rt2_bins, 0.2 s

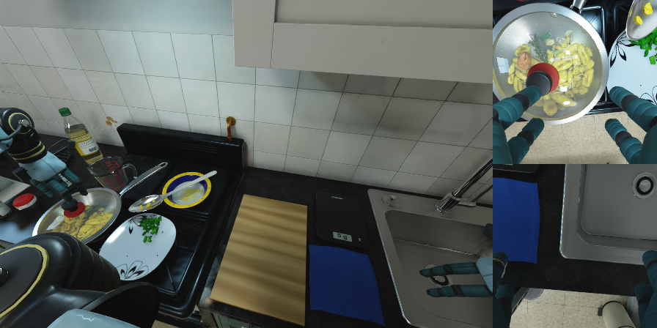R 499 -258 194, 16 8 -98, 43 -90 0, 112, tips 18 -71 128, 19 71 128, -19 71 129, -19 -71 128. L 162 680 231, 1 0 -100, 22 -98 0, 64, tips 19 41 131, 19 -40 131, -19 -40 131, -19 40 131. Base. Head 33 41. Camera 123 48 666, 63 41 -66, 54 -84 0

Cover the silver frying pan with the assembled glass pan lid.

0 128 128 128 128 128 128 0 128 128 128 128 128 128 128 128 128 128 128 128 134 93 138 129 130 115 100 128 129 128 128 127 128 128 127 128 128 129 128 128 128 128 128 128
